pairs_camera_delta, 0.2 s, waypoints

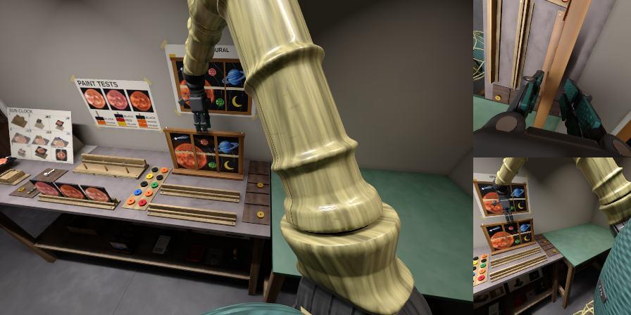R -152 -141 842, 5 80 60, 13 -60 79, 41. Base. Head -38 37. Camera 661, 0 -80 -60

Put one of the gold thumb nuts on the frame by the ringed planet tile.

position x=+28 y=-3 z=-20 rotation rx=-0.5 ry=-12.1 rz=-9.8 | base forward=+0 left=+0 turn_left=+0.0
